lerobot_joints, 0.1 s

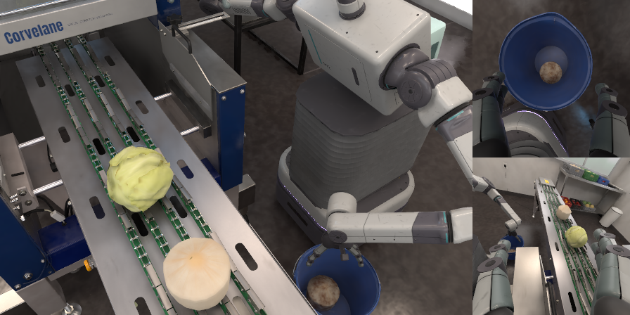R joints 74 64 7 132 123 -75 66, 549 -195 1039, 29 87 -39, 93 -17 31, 126, tips 0 -75 146, 12 74 147, -12 74 147. L joints 32 70 -44 119 -139 75 17, 402 339 381, 0 17 -98, 85 -52 -9, 126, tips 0 79 143, 12 -78 145, -12 -78 144. Torso joints 14. Camera 974 657 1472, -36 -57 -73, -85 53 1
{"right_j1.pos": 73.8, "right_j2.pos": 63.5, "right_j3.pos": 7.4, "right_j4.pos": 132.4, "right_j5.pos": 123.3, "right_j6.pos": -75.1, "right_j7.pos": 65.9, "right_grip.pos": 100, "right_thumb_x.pos": 0.0, "right_thumb_y.pos": -74.9, "right_thumb_z.pos": 145.6, "right_index_x.pos": 11.5, "right_index_y.pos": 73.6, "right_index_z.pos": 146.7, "right_middle_x.pos": -11.5, "right_middle_y.pos": 73.6, "right_middle_z.pos": 146.7, "left_j1.pos": 31.6, "left_j2.pos": 69.6, "left_j3.pos": -44.3, "left_j4.pos": 119.4, "left_j5.pos": -139.0, "left_j6.pos": 74.9, "left_j7.pos": 17.4, "left_grip.pos": 100, "left_thumb_x.pos": 0.0, "left_thumb_y.pos": 79.3, "left_thumb_z.pos": 143.2, "left_index_x.pos": 11.5, "left_index_y.pos": -78.1, "left_index_z.pos": 144.6, "left_middle_x.pos": -11.5, "left_middle_y.pos": -78.1, "left_middle_z.pos": 144.5, "t1.pos": 13.6}

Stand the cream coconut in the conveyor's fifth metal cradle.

{"right_j1.pos": 73.9, "right_j2.pos": 63.5, "right_j3.pos": 7.4, "right_j4.pos": 132.4, "right_j5.pos": 123.3, "right_j6.pos": -75.1, "right_j7.pos": 65.9, "right_grip.pos": 100, "right_thumb_x.pos": 0.0, "right_thumb_y.pos": -74.9, "right_thumb_z.pos": 145.6, "right_index_x.pos": 11.5, "right_index_y.pos": 73.6, "right_index_z.pos": 146.8, "right_middle_x.pos": -11.5, "right_middle_y.pos": 73.6, "right_middle_z.pos": 146.8, "left_j1.pos": 35.2, "left_j2.pos": 73.6, "left_j3.pos": -41.5, "left_j4.pos": 125.2, "left_j5.pos": -133.6, "left_j6.pos": 79.8, "left_j7.pos": 13.2, "left_grip.pos": 100, "left_thumb_x.pos": 0.0, "left_thumb_y.pos": 79.4, "left_thumb_z.pos": 143.2, "left_index_x.pos": 11.5, "left_index_y.pos": -78.2, "left_index_z.pos": 144.1, "left_middle_x.pos": -11.5, "left_middle_y.pos": -78.2, "left_middle_z.pos": 144.0, "t1.pos": 13.5}
